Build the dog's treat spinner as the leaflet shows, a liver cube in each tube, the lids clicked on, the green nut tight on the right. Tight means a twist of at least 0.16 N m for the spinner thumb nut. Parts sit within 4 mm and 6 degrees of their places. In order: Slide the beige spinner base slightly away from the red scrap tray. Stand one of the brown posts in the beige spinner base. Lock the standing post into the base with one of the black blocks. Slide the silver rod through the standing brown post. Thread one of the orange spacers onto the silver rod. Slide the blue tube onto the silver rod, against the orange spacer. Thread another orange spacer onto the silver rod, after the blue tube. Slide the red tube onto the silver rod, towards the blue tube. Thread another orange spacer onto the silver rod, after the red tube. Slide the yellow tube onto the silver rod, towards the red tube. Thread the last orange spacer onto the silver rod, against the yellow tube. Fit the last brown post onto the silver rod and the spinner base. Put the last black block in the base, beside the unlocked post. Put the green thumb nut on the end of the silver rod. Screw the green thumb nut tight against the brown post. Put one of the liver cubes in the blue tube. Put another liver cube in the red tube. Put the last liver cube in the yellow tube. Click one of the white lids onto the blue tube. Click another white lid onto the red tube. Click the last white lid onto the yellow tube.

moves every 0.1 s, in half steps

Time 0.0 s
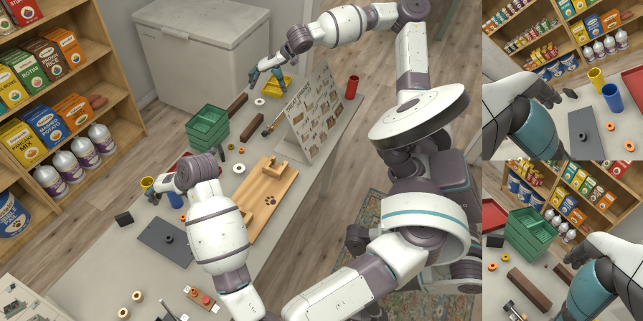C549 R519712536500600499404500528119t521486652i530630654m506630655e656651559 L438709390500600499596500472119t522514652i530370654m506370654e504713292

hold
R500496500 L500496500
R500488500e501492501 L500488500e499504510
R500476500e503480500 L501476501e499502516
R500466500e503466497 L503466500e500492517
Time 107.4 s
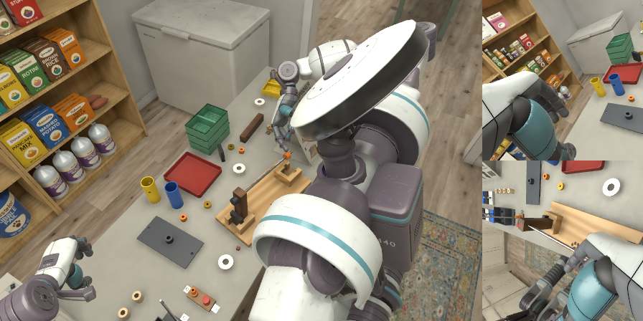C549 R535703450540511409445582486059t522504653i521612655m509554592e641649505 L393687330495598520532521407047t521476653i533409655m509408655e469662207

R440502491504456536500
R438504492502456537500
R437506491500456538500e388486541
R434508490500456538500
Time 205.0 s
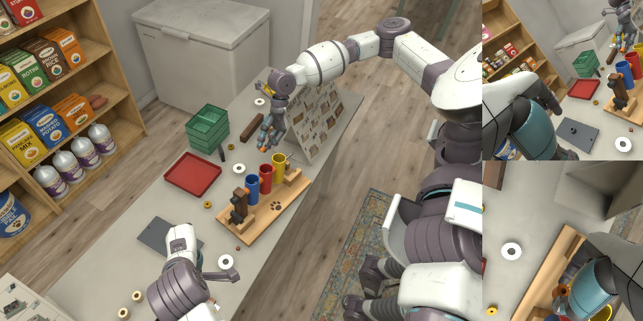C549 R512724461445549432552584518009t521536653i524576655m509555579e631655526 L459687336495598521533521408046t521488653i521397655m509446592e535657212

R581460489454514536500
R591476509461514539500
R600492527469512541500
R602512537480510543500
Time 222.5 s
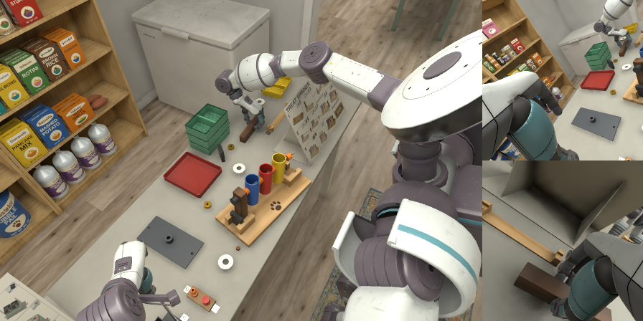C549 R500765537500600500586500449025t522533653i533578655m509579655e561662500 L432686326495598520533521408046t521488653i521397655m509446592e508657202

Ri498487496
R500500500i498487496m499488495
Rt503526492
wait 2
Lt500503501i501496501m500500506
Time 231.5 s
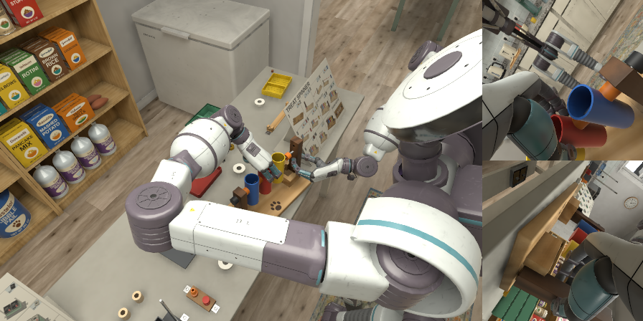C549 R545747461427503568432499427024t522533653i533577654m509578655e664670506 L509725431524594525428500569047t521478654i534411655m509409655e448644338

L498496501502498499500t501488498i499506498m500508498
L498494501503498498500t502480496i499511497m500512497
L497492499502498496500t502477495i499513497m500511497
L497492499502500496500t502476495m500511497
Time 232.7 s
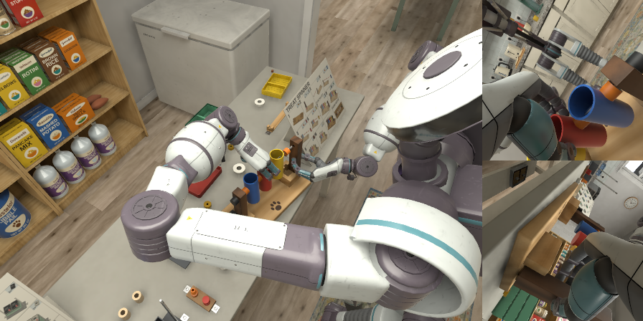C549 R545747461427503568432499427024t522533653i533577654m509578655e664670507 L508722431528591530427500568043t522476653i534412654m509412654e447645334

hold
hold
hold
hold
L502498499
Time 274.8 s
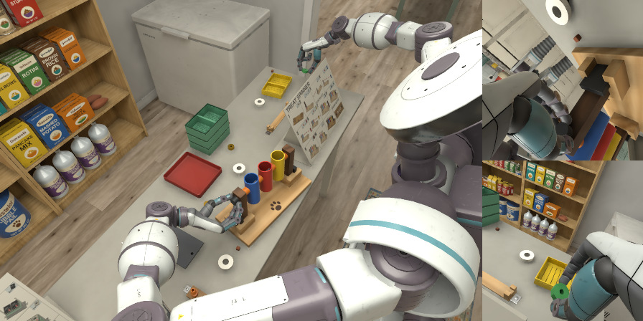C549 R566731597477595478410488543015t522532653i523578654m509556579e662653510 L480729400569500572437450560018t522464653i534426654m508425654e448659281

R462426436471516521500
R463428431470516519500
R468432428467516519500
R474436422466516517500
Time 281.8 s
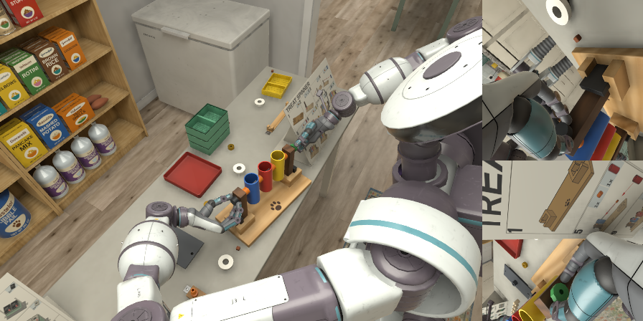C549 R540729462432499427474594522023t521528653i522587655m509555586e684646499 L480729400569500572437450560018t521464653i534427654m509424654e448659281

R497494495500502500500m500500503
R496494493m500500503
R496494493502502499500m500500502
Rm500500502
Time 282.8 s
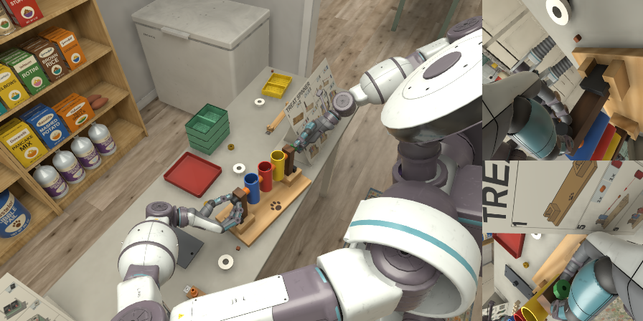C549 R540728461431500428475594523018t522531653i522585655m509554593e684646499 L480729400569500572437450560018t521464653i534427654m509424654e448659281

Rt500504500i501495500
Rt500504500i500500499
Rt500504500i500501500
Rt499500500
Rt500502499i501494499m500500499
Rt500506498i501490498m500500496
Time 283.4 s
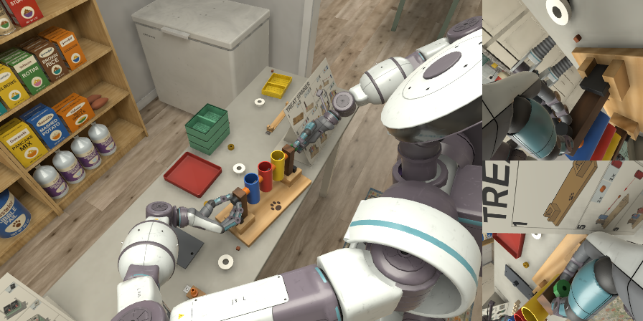C549 R540728461431499428475594523015t521534653i523585655m509554593e684646499 L480729400569500572437450560018t521464653i534427654m509424654e448659281

Rt501509498i502488498
Rt501509498m500500496
Ri501490498m500500496
Rt501509498m500500496
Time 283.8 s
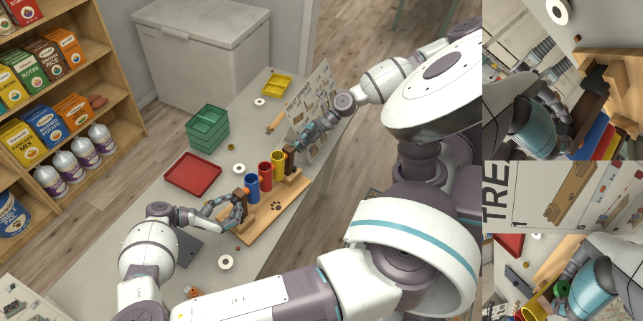C549 R540728461431500428475594523012t521535653i523582655m509554588e684646499 L480729400569500572437450560018t521464653i534427654m509424654e448659281

Rm500500496
Rm500500496
hold
Rm500500496
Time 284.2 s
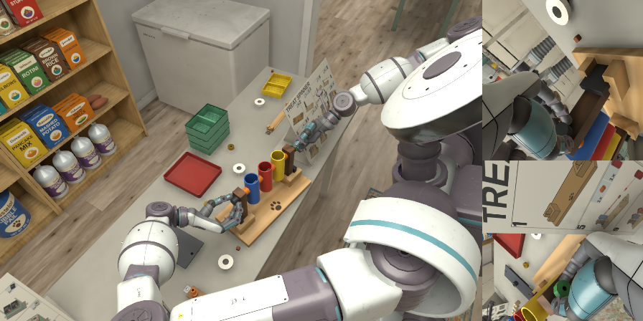C549 R540728461431500428475594523012t521535653i523582655m509554583e684646499 L480729400569500572437450560018t521464653i534427654m509424654e448659281

hold
hold
Rm500501498
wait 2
Rt501505499i501495499m500499502
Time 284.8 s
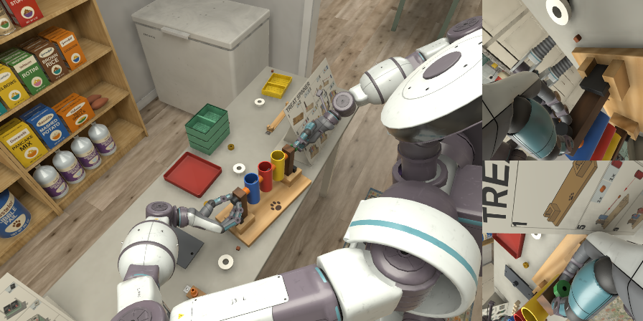C549 R540728461431500428475594523013t521535653i523582655m509555579e684646499 L480729400569500572437450560018t521464653i534427654m509424654e448659281

Rt500496500i500504500m500499504
Rt498495500i502505500m500499505
Rt491498500i508502500m500500504
Rt484503500i515497500m500500503
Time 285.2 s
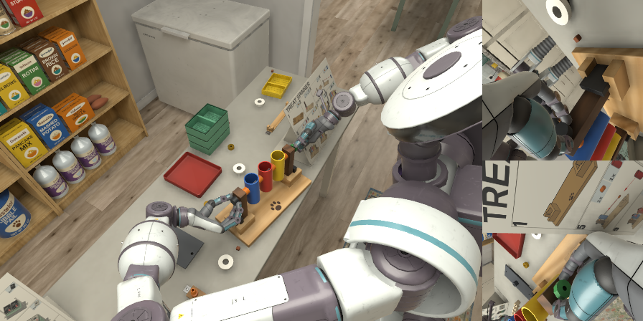C549 R540728461431500428475594523018t516532653i528586655m509554584e684646499 L480729400569500572437450560018t521464653i534427654m509424654e448659281

Rt481509500i517491500m500500502
Rt487510500i512490500m500500502
Rt497511500i503490499
Rt506512499i496489498
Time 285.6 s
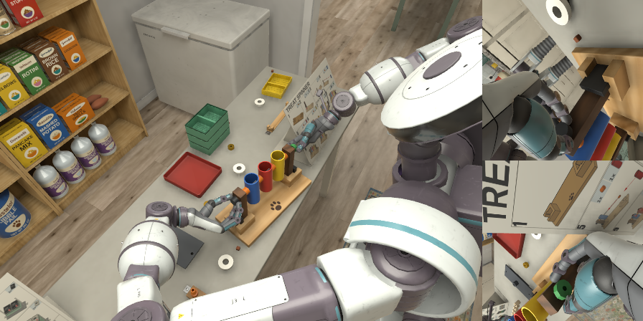C549 R540728461431499428475594523001t502543653i542574655m509554586e684646499 L480729400569500572437450560018t521464653i534427654m509424654e448659281

Rt510512499i493488497m500500501
Rt511506500i495493498
Ri495494498m500500501
Rt511505499i494494497
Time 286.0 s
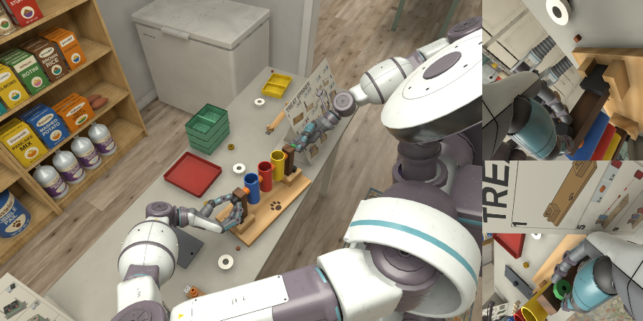C549 R540728461431500428475594523001t506543654i539575655m509554587e684646499 L480729400569500572437450560018t521464653i534427654m509425654e448659281

Rt511505498i493494497m500500501
Rt512506498i492494497
Rt513507497i492493497
Rt513508497i493492497
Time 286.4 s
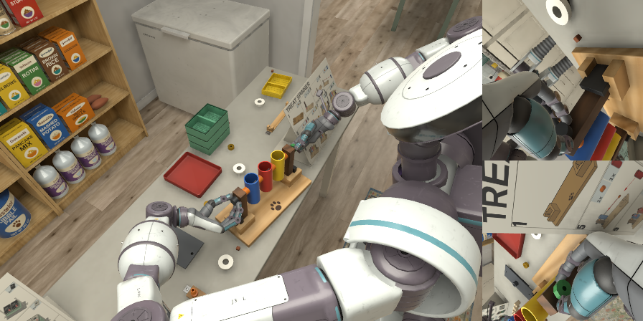C549 R540728461431500428475594523008t514538653i530580655m509554588e684646499 L480729400569500572437450560018t521464653i534427654m509424654e448659281

Rt512509497i494491497
Rt510510497i496490497
Rt503498500i496502500
Rt501495500i498505500
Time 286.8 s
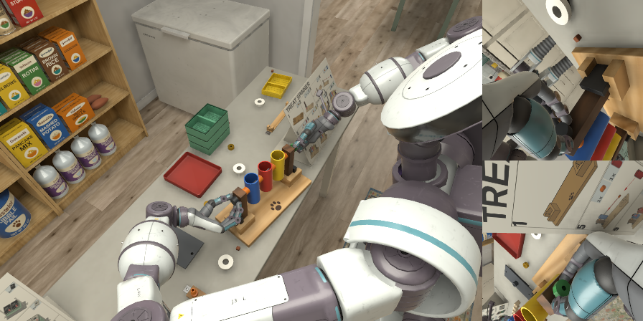C549 R540728461431500428475594523013t521535653i523582655m509554588e684646499 L480729400569500572437450560018t521464653i534427654m509424654e448659281

Ri500506500 Lt502480494i497511496m500510496
Rt495497500i506503500
Rt487502500i513498500
Rt481507500i517493500
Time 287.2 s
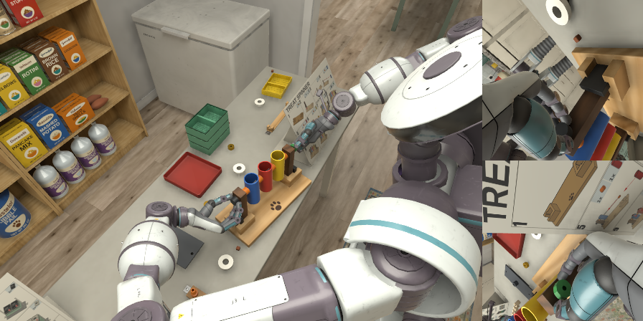C549 R540728461431500428475594523016t513533653i532585655m509554588e684646499 L480729400569500572437450560018t521464653i533426654m509424654e448659281

Rt484510500i515490500
Rt493510499i507490499
Rt503512499i498489498
Rt509512499i493488498
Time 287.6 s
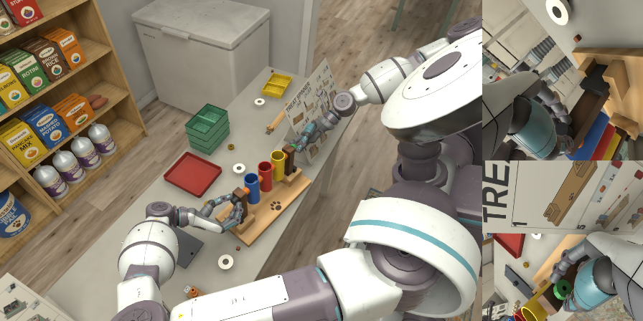C549 R540728461431499428475594523000t503545653i541573654m509554588e684646499 L480729400569500572437450560018t521464653i533426654m509424654e448659281

Rt511507500i494492498
Rt510505500i495493498
Rt511505499i495494497
Rt511505499i493494497
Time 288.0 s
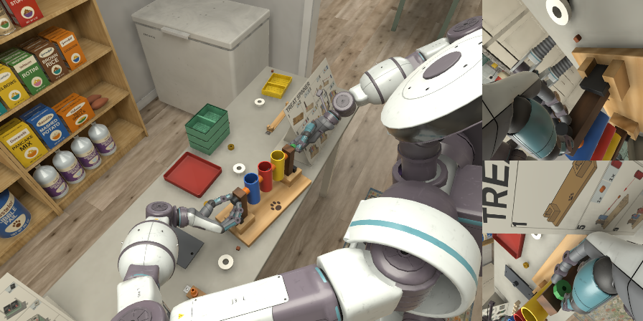C549 R540728461431500428475594523001t506543653i538575655m509554588e684646499 L480729400569500572437450560018t522464653i533426654m509425654e448659281

Rt512505498i492494497
Rt514506498i492494497
Rt514507497i492493497m500500501
Rt514509497i493492497
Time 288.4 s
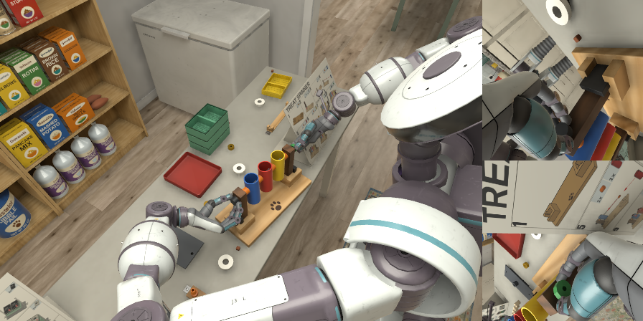C549 R540728461431500428475594523009t513537653i530580655m509554588e684646499 L480729400569500572437450560018t522464653i533426654m509425654e448659281

Rt512511497i494490497
Rt506499500i496501500
Rt503497500i498503500
Rt501495500i500504500
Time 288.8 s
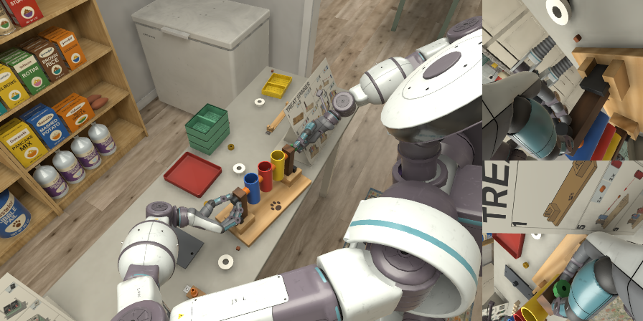C549 R540728461431500428475594523015t521533653i523585655m509554589e684646499 L480729400569500572437450560018t522464653i533426654m509425654e448659281

Rt497497500i503503500
Rt490500500i510500500
Rt483506500i516495500
Rt482510500i517491500
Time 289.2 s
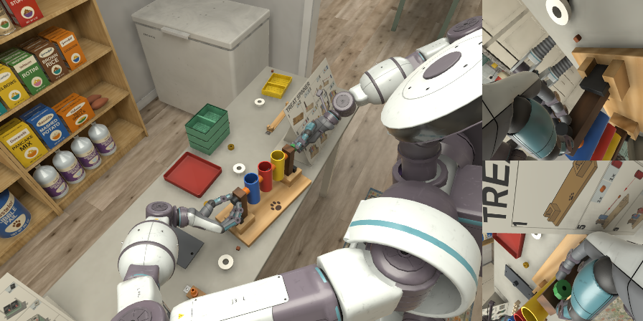C549 R540728461431500428475594523015t508534654i536584655m509554589e684646499 L480729400569500572437450560018t522464653i533426654m509425654e448659281

Rt489510499i510490499
Rt500511499i502490499
Rt508512499i495488498
Rt510511499i493488497
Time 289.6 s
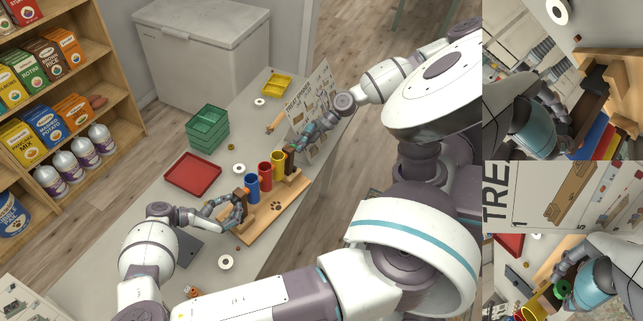C549 R540728461431499428475594523000t503544653i541573655m509554589e684646499 L480729400569500572437450560018t522464653i533426654m509425654e448659281

Rt510506500i494492498
Rt511506500i495493498 Lt500480494m500509496
Rt512505499i494494497
Rt512506498i493494497
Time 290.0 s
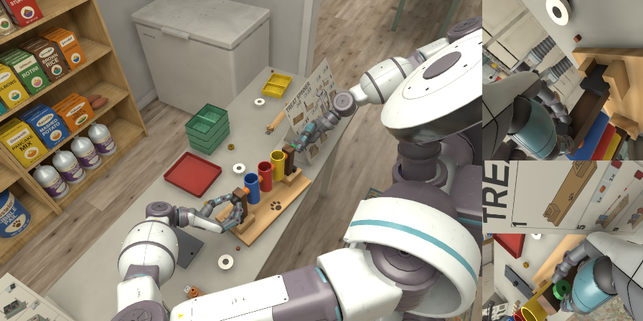C549 R540728461431500428475594523003t507541653i537576655m509554589e684646499 L480729400569500572437450560018t521464653i533426654m509424654e448659281

Rt513506498i492493497
Rt513507497i492492497
Rt513508497i492491497
Rt511510497i493491497
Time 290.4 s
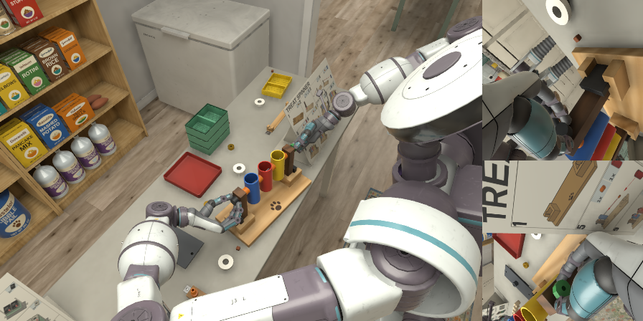C549 R540728461431500428475594523010t518537653i527580655m509554589e684646499 L480729400569500572437450560018t521464653i533426654m509424654e448659281

Rt509511497
Rt502498500i497503500
Rt500495500i499506500
Rt499495500i501505500
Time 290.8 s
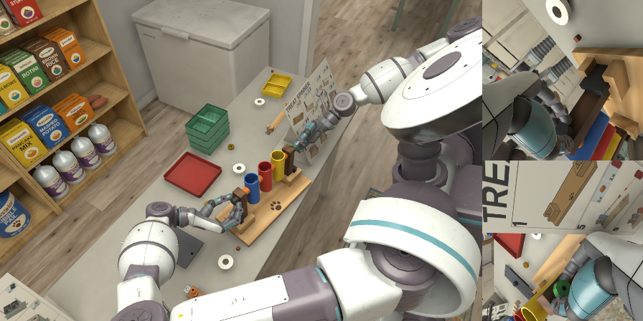C549 R540728461431500428475594523015t521534653i523585655m509554589e684646499 L480729400569500572437450560018t521464653i533426654m509424654e448659281

Rt493497500i507502500
Rt486502500i514497500
Rt481508500i517492500
Rt485510499i513490499
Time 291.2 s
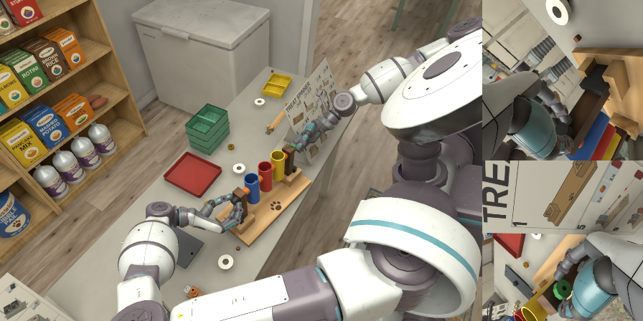C549 R540728461431500428475594523012t505536654i539581655m509554589e684646499 L480729400569500572437450560018t521464653i533426654m509424654e448659281

Rt495511499i505490499
Rt505512499i497489498
Rt510512499i494488497
Rt510507500i494492498
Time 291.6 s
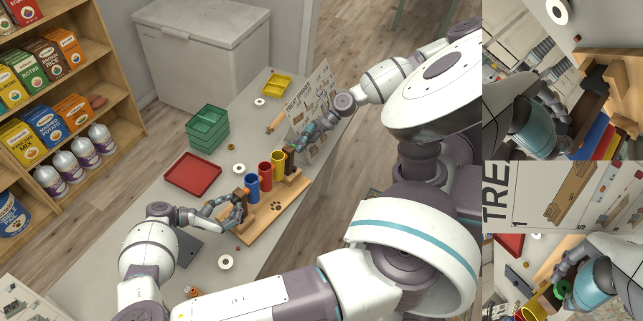C549 R540728461431499428475594523000t504545653i540573654m509554589e684646499 L480729400569500572437450560018t521464653i533426654m509424654e448659281

Rt510505500i495494498
Rt510504500i494494498
Rt511505499i493494498
Rt512505498i492494497
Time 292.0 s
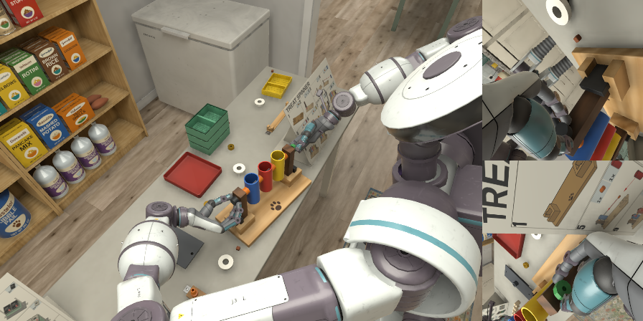C549 R540728461431500428475594523003t507541653i535576655m509554589e684646499 L480729400569500572437450560018t521464653i533426654m509424654e448659281

Rt514506498i492494497
Rt514508497i492493497
Rt513509497i493491497
Rt511511497i495490497
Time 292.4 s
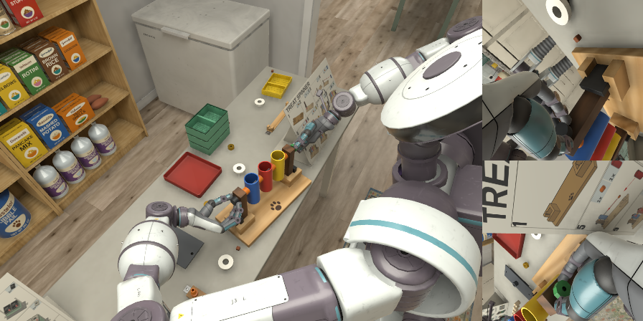C549 R540728461431500428475594523011t518536653i525581655m509554589e684646499 L480729400569500572437450560018t521464653i533426654m509424654e448659281

Rt505499500i497502500
Rt503496500i499504500
Rt501495500i500505500
Rt496497500i504503500
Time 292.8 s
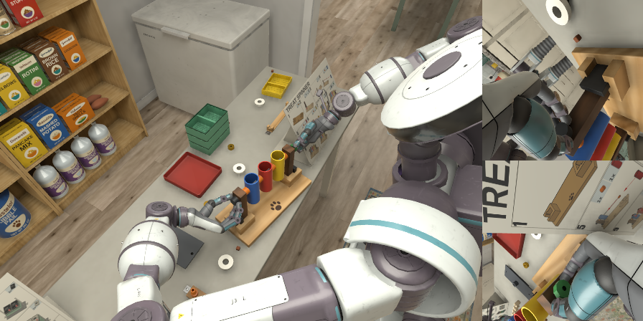C549 R540728461431500428475594523018t521532653i523586655m509554589e684646499 L480729400569500572437450560018t521464653i533426654m509424654e448659281

Rt488501500i511499500
Rt483506500i517494500
Rt483510500i516490500
Rt491510499i509490499
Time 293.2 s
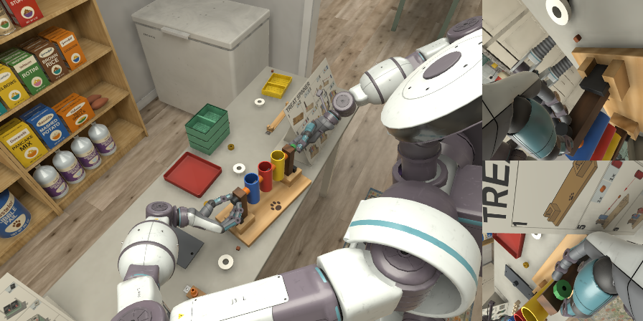C549 R540728461431500428475594523011t504536654i540581655m509554589e684646499 L480729400569500572437450560018t521464653i533426654m509424654e448659281

Rt501511499i500490498
Rt509512499i494488498
Rt509511499i493489497
Rt510506500i495493498
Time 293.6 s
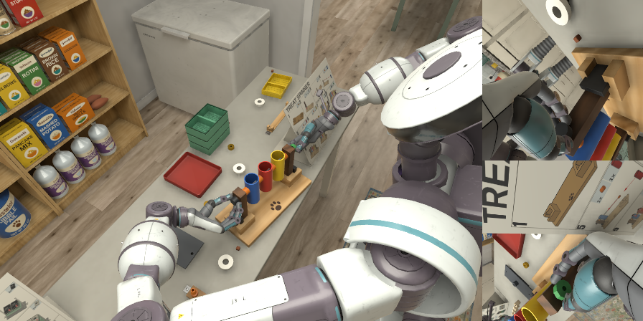C549 R540728461431499428475594523000t504545653i540573655m509554589e684646499 L480729400569500572437450560018t520464653i533426654m509424654e448659281

Rt510505499i494493497 Lt503480494i499510496
Rt512505499i494494497
Rt513505498i492494497
Rt514506498i492494497
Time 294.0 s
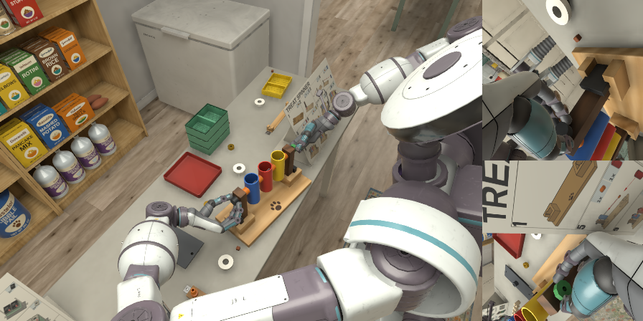C549 R540728461431500428475594523006t508540653i535578655m509554589e684646499 L480729400569500572437450560018t522464653i534426654m509424654e448659281

Rt515507498i492493497
Rt514509497i492491497
Rt512511497i494490497
hold
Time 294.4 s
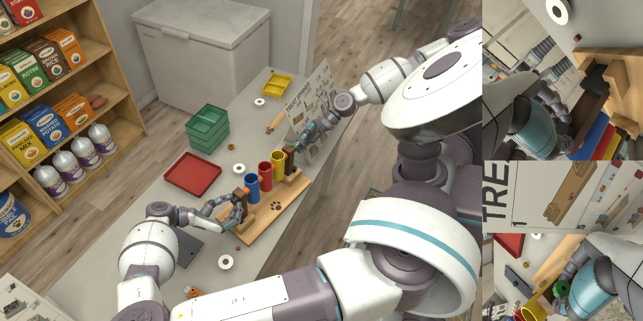C549 R540728461431500428475594523011t521536653i524582655m509554589e684646499 L480729400569500572437450560018t522464653i534426654m509424654e448659281

Rt502497500i498503500
Rt499495500i499505500
Rt497495500i502505500
Rt491498500i508501500
